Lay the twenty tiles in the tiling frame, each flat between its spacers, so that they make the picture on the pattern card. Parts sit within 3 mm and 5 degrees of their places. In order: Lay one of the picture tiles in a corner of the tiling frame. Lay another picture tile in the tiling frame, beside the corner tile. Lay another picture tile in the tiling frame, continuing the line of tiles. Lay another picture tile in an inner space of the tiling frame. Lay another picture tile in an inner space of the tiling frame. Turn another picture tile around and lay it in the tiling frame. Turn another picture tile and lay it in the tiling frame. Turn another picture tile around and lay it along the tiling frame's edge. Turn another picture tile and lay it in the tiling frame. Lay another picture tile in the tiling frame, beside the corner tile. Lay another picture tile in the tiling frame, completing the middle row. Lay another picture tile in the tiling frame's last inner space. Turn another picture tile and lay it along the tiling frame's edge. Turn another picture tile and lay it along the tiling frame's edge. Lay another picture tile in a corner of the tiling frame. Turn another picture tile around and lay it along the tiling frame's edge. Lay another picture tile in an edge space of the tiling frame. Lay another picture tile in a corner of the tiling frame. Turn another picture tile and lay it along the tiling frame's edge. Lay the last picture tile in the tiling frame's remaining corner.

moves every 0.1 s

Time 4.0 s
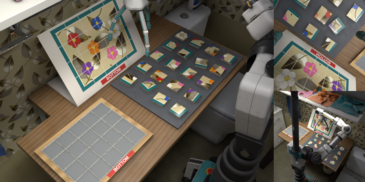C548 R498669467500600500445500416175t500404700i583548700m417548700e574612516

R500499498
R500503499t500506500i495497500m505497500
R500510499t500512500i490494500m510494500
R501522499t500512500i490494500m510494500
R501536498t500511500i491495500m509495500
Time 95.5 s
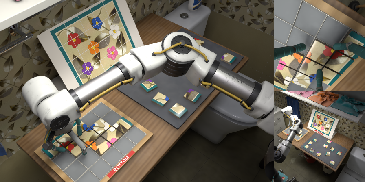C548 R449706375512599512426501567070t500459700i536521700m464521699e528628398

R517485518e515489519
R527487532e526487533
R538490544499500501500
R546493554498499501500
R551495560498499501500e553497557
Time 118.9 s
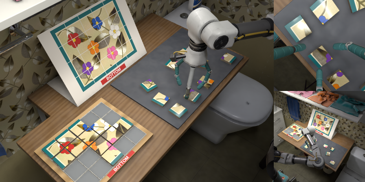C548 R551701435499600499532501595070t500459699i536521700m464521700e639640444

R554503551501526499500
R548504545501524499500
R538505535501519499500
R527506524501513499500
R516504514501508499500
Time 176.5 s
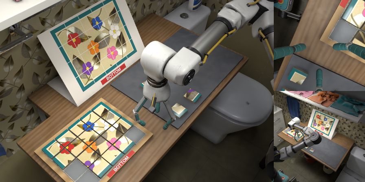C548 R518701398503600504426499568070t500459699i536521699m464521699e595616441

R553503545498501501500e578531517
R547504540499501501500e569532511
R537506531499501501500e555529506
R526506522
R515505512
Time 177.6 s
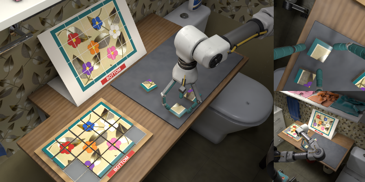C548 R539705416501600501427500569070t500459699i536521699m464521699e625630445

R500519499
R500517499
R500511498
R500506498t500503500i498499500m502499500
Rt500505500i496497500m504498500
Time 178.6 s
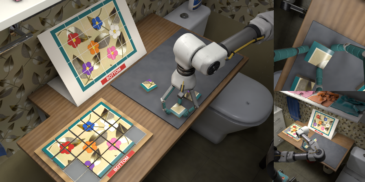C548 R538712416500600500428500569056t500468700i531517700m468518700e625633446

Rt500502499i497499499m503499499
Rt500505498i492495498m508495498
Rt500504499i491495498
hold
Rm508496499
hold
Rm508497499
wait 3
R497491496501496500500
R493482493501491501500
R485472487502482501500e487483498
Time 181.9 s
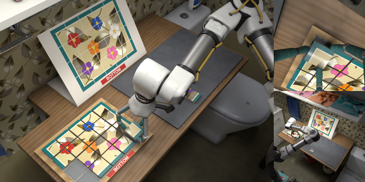C548 R498705389487599511435499424055t500469699i530517699m469517699e578620438

R502509498500502500500t500503499i494498499m506498499
R502512498i494499499
R501510499t500502500m505498499
R501506499t500501500i495499499m505499499
R501503499i496499499m504499499
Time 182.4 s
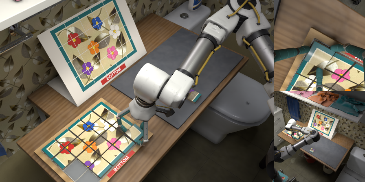C548 R499709388487599511434499425055t500469699i530518699m469518699e577622439

R501499499t500501500i499499500m501500500
R500497499t500500499i501500500m499500500
Rt500499500m499500500
Rt500498500i501501500m499501500
Rt500497500i502502500m498501500
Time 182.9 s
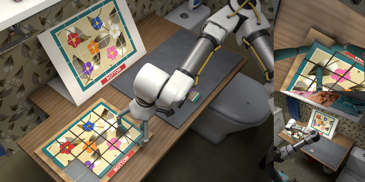C548 R499709389487599511434499425058t500468699i532518699m468519699e578622439

Rt500492500i504503500m496503500
Ri503502500m497501500
Rt500495501
R501495498
R501489498t500499500
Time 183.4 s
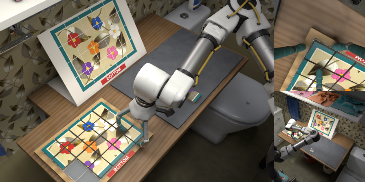C548 R499708389487599511434499425069t500460700i535521699m464520699e578622439

R503484501
R508482506
R519484515499500499500e528498508
R532487526499499497500e544502514
R545490537498499496500e560510518
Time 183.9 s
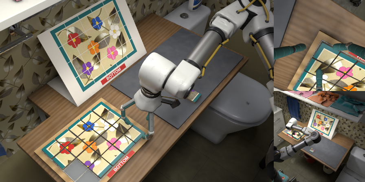C548 R504702393488599510434499425069t500459699i535521699m464520699e586620441

R554493546497498496500e572518518
R560496551497498495500e580524516
R563498554497498495500e581529510
R564500554497498495500e580533504
R563502553497498495500e577537499
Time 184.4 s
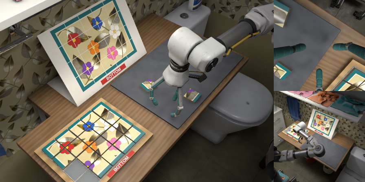C548 R528701413493600505436499423069t500459699i535521699m464520699e620630446

R560503550498498495500e566536494
R553504544498498495500e556532491
R542505535499498495500
R529506524
R517505514500499498500
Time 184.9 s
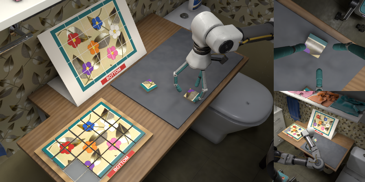C548 R552703433499600500439500421069t500459699i535521699m464520699e643643443

hold
R503500501500500499500
hold
hold
R500507499
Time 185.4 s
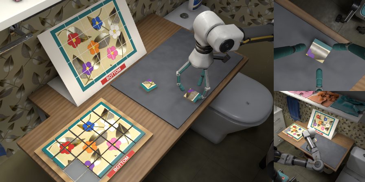C548 R555704435500600500439500421069t500459699i535521699m464520699e645644442

R499515499
R500519499
R500517499
R500511499
R500506499t500502500i498498500m502499500
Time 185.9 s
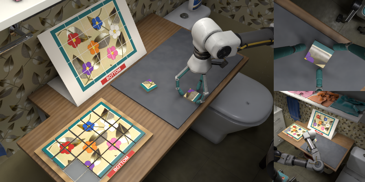C548 R554711435500600500439500421069t500459699i535521699m464520699e645646442

Rt500505500i496497500m504498500
Rm504498500
R500500498t500505500i496498500m504498500
Rt500505500i496498500m504498500
Ri495498500m504498500
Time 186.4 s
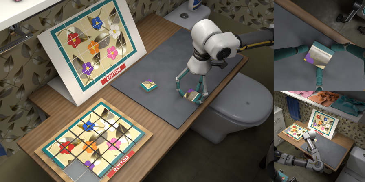C548 R554712435500600500439500421058t500466699i532518699m469518699e645646442

Rt500505500i499500500m500501500
Rt500500501m501500500
Rt500504499i493497499m507497499
Rt500505498i491495498m509495498
Ri490495498
hold
Rt500504500i492496499
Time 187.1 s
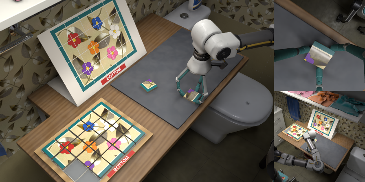C548 R554712435500600500439500421054t500469699i531517699m470517699e645646442

Rm508496499
hold
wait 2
R497491496501503500500
R492483492501506499500
R475472479502512499500
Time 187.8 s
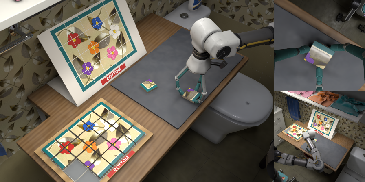C548 R553709434500600501435501424054t500469699i531517699m470517699e644645443

R459468466502518499500e450462509
R444473454502523499500t500505499i491497499
R438482449502527498500
R435492446502529499500
R434497446503530499500e414466491
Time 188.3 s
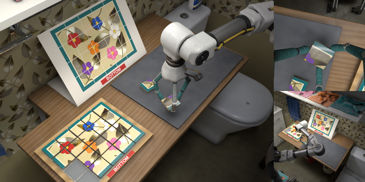C548 R528701415504600504412505452054t500470699i531518700m470517700e614627446

R434498446503530500500e415469483
R435499446504530500500e415472475
R435499445504530501500e418478469
R435499446504530501500e420482462
R434499446504530502500i492496498m509497498e425487458
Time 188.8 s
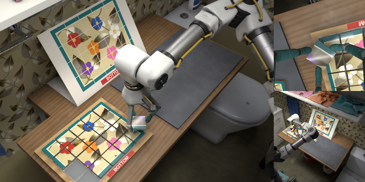C548 R499701393508599508400508496050t500474698i531516700m470515700e575614434

R435499446504530502500m508498498e428492453
R435499446504530502500e431495447
R435500446504530502500e434498441
R435502446505530502500e437504436
R436503447505529502500e443510434
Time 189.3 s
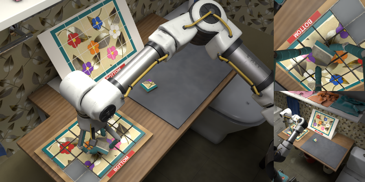C548 R473701372511599510407506537050t500474698i531514699m470514699e543612410

R442505452505526502500e450513434
R450506459504522502500
R464506469503516503500
R477506479502511502500
R489504490
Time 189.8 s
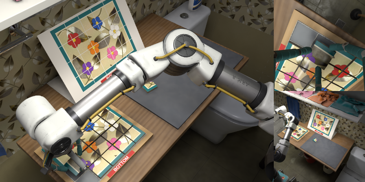C548 R452704356513598512424502565050t500474698i531514699m470514699e526617386

R495501496501502501500
hold
hold
R501499499
hold
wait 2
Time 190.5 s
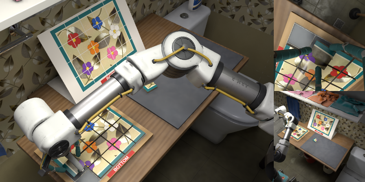C548 R451705356512598513424501565050t500474698i531514699m470514699e525618385

hold
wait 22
R500500497499501499500i493499499
R500502496497501497500t500499500m507499499
R500504495496501495500i494500499m506499499
R499506497495501495500t500499500
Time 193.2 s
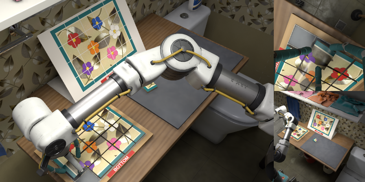C548 R451706355515598510425505566050t500473698i531515699m470514699e524620384

R499506499495502493500t500499500m506500499
R499505500494502493500i494500499
R499504500496501494500m505500499
hold
R501501499499500499500
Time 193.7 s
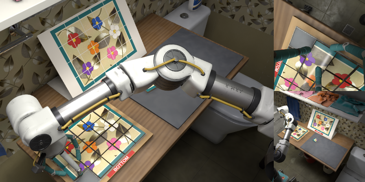C548 R451708354524597503427516566052t500472698i531516699m470515699e521627382

Ri495499499
R501499500t500496501i497501500m503501500
R501497499t500491501i501503500m498503500
Rt500488501i504505500m495505500
R501497499t500491500i504504500m495504500
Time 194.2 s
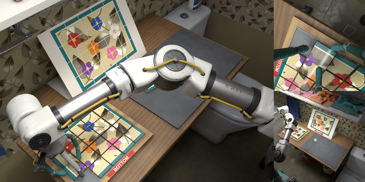C548 R451708354524597502427517566059t500466699i532517699m468517699e521627382

hold
Rm499501500
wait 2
R500492499
R501486500
R504483504
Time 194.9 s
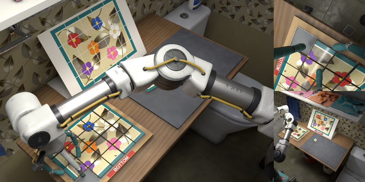C548 R451706355524597502427517566069t500459699i535521699m464520699e522626382

R510486512501501501500e509487514
R518489526501502502500
R527491540500503503500
R536492553500503504500e538480559
R542495562500503505500e545482564
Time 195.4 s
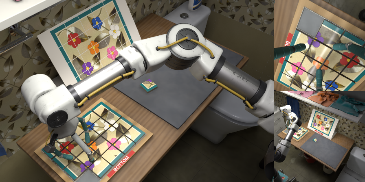C548 R459701367520598502428513568069t500459699i535521699m464520699e531618397

R545497566500504505500e552486564
R545498567500504505500e554490559
R545499567500504504500e557494554
R545499566500504504500e559497549
R545499566500504504500e560501545
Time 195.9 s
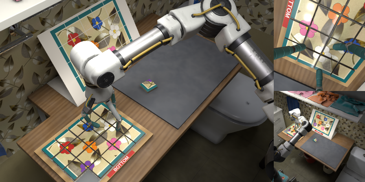C548 R476701394513599501431508572069t500459699i535521699m464520699e556613422

R545499566500504505500e560505541
R545499567501504504500e563508537
R545499566501504504500e562510532
R544501566500504504500e561516529
R543502565500504505500e560516524
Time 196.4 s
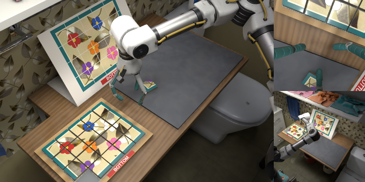C548 R497701426505600501436503577069t500459699i535521699m464520699e584615438

R540504559500504504500
R534505550501503503500
R525505536501502502500
R516506524
R509504512501501501500
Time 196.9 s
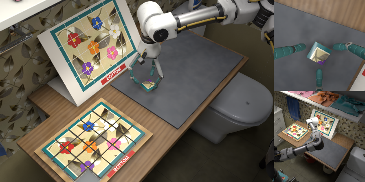C548 R511704447500600500439500579069t500459699i535521699m464520699e603622444

hold
hold
hold
hold
R499507499
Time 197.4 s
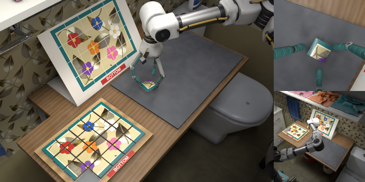C548 R512704448500600501439499580069t500459699i535521699m464520699e604623444

R498514499499499499500
R499519498
R499516498
R501511498e499503501
R501505499t500503500i498498500m502499500
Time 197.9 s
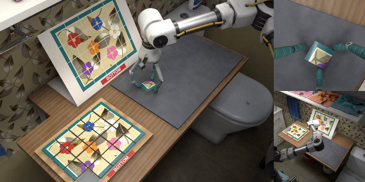C548 R512711448501600500439501579069t500459699i535520699m464520699e602625445

R500502499t500505500i496497500m504498500
R500501499t500505500m504498500
Rt500505500i496498500m504498500
Rt500505500i495498500m504498500
Rt500505500m500501500
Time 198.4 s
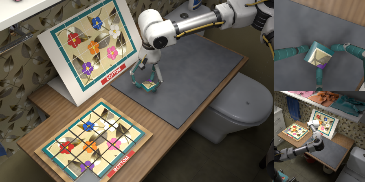C548 R511712448500600500439500579057t500467699i531517700m468518700e602625445

Rt500505500i499500500m499500500
Rt500502499i497498499m503498499
Rt500503499i493496498m509495498
Ri492496498
Rt500503500
hold
Rm508497499
hold
Rm508498499
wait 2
R499491495
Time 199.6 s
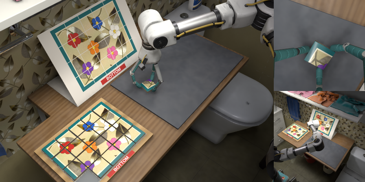C548 R511712448501600500439501579054t500469699i530517699m469518699e602625445

R496483488501499500500t500503499i492498499m507498499
R487472470502498500500
R477467451502497499500e474479489
R469473435502496498500e459476484
R466483428502496497500e452478481
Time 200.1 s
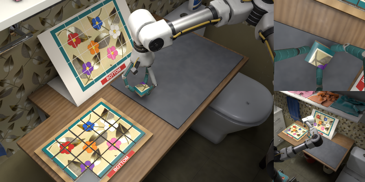C548 R503702432502600502436499577054t500470699i530517699m469518699e594618442

R465492424502496497500e447482478
R466496423502496498500e444484474
R465498423503496498500e444487471
R465499424502496498500e442489466
R465499424502496498500e442492462
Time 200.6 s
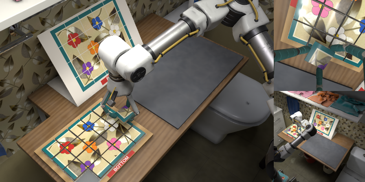C548 R489700403505600506432499573054t500470699i530517699m469518699e569610430

R465500424502496498500e443495458
R465500423502495498500e444498454
R465500423502495498500e445502450
R465501423502495498500e447504445
R466503425502496498500e450509443
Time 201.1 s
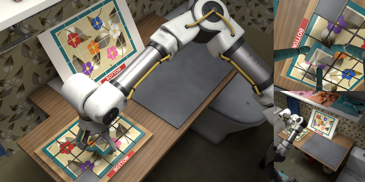C548 R472701367509599511426500568054t500470699i530517699m469518699e544609408

R470504432502496498500e457512446
R474506441e465512451
R481507457501498499500
R488506472501498500500
R494504485
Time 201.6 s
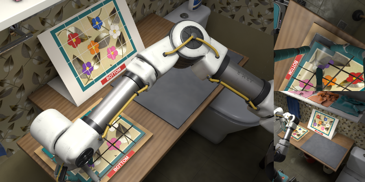C548 R462704347511598513424500565054t500470699i530517699m469518699e529613388

hold
Rt500501500i492499499m508498499
hold
R501499499
Ri492498499
R501502498500501500500i493498499m507499499
R501508497500502500500t500501500i494498499
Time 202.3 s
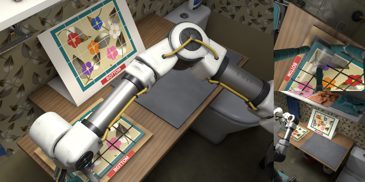C548 R462705346511599513424500564055t500470699i530518699m469518699e528613387

R501512497m506499499
R501512498i495499499
R501508498
R501504498m505499499
Rt500501500i497499500m502499500
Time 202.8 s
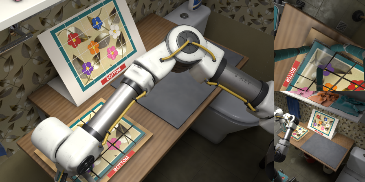C548 R462709345511599513425500566055t500470699i530518699m469519699e527616387

R501498499t500499500i499500500m500499500
Ri501500500m499500500
Rt500498500i502501500m499501500
Rt500497500i502501500m498502500
Rt500493500i504502500m496503500
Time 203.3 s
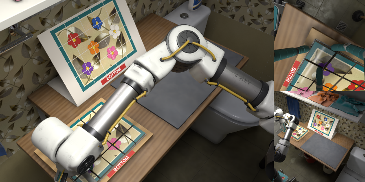C548 R462709346511599513425500566058t500468699i532518700m467519699e528615387

Rt500492500i504502500m496502500
Ri502502500m498501500
R500497498i501501500
R500491498m501499500
R501484499
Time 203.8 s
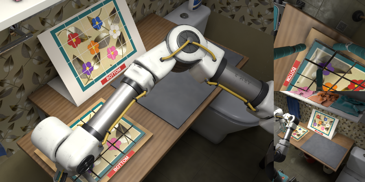C548 R462708345511599513425500566069t500459699i535520699m464521699e528615387

R503482501499500501500
R505482503t500497500i503501500m498501500
R509477506497500503500t500491500i507504500m493504500e513487515
R514470508496500504500t500486500i512507500m488507500e521481522
R519461512494500505500t500484500i514508500m485509500e529476529
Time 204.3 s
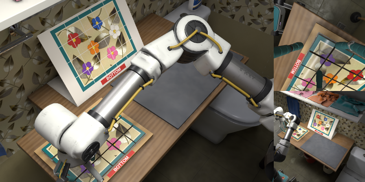C548 R464699347508599510425499566086t500450699i542524700m458524700e533610392

R522455514493500505500t500484500i515509500m485509500e533478533
R521456513494500505500t500484500i515509500m485509500
R519462511495500504500t500487500i512507500m488507500
R514472508496500503500
R509481505
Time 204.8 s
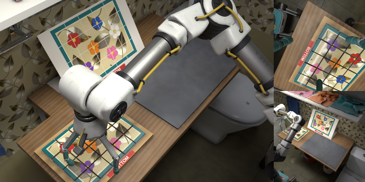C548 R472682352500600502425499566134t500427699i563536700m437537700e546601404

hold
R502496499499500500500
hold
hold
hold
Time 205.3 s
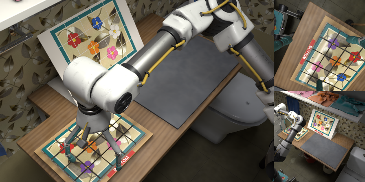C548 R473680353500600500425500566135t500426699i564537700m436537700e548601406

hold
hold
hold
hold
hold
